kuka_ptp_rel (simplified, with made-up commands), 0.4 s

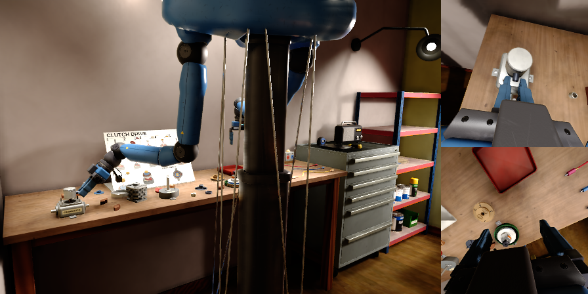R joints -8 37 73 0 -110 8, 636 -142 215, 0 0 -100, 0 -100 0, 94. L joints 55 -1 93 -39 -68 63, 225 647 82, -25 66 -71, 94 35 0, 17. Torso joints 825. Base. Camera -1098 384 464, 96 -23 -15, -23 -97 1

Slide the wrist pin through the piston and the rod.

R: PTP_REL {A1 -0.06, A2 0.02, A3 -0.04, A4 -0.03, A5 0.01, A6 0.05}
L: PTP_REL {A1 -1.33, A2 -0.76, A3 0.79, A4 -0.42, A5 -0.88, A6 1.07}
